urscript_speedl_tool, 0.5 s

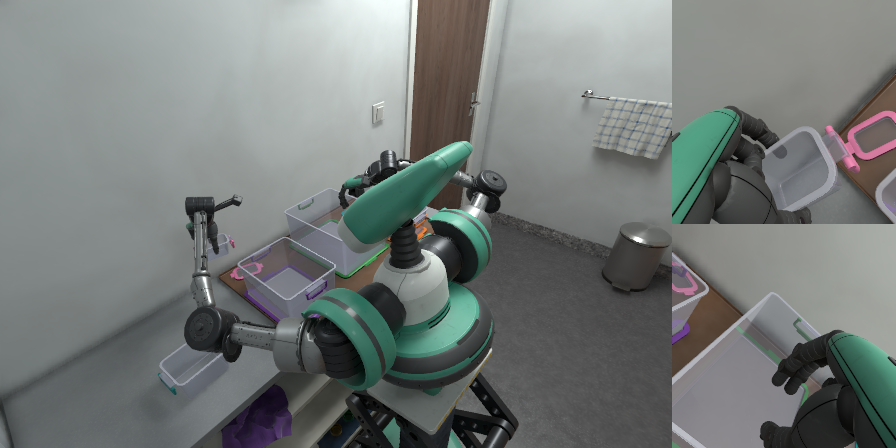R 18 624 1088, -11 99 8, -81 -14 56, 33, tips 15 22 124, 24 71 125, 7 71 125, -10 40 66, -21 39 60. L -423 646 930, 0 100 1, 53 0 -85, 33, tips 15 -15 124, 15 -81 125, 6 -45 63, -10 -42 56, -22 -42 51. Base. Camera 866, -3 54 84, 100 6 0

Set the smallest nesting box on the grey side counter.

speedl(in_tool([0.000, 0.000, 0.000, 0.00, 0.00, 0.00]), a=5) # right
rq_move(166) # right
set_thumb([0.000, 0.000, 0.000]) # right
set_index([0.000, 0.000, 0.000]) # right
set_middle([0.000, 0.000, 0.000]) # right
set_ring([0.000, 0.000, 0.000]) # right
set_little([0.000, 0.000, 0.000]) # right
speedl(in_tool([-0.155, 0.134, 0.050, 0.00, -0.02, -0.27]), a=5) # left
rq_move(207) # left
set_thumb([0.000, 0.000, 0.000]) # left
set_index([0.000, 0.000, 0.000]) # left
set_middle([0.000, 0.000, 0.000]) # left
set_ring([0.000, 0.000, 0.000]) # left
set_little([0.000, 0.000, 0.000]) # left
set_base([0.000, 0.000, 0.000])
